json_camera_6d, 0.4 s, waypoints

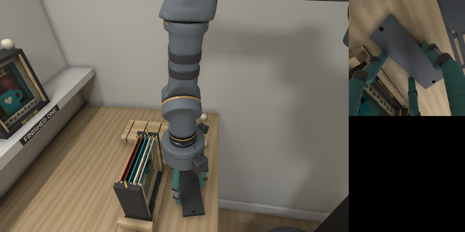R 32 201 591, 6 77 64, 99 -10 3, 82. Base. Camera 547, -5 -77 -64
{"arm": {"position": [0.032, 0.201, 0.591], "rotation": [-0.084, -0.632, 0.770, 0.995, -0.100, 0.027], "gripper": 0.082}, "base": [0.000, 0.000, 0.000]}

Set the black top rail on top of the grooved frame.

{"arm": {"position": [0.031, 0.185, 0.577], "rotation": [-0.080, -0.633, 0.770, 0.995, -0.097, 0.023], "gripper": 0.070}, "base": [0.000, 0.000, 0.000]}
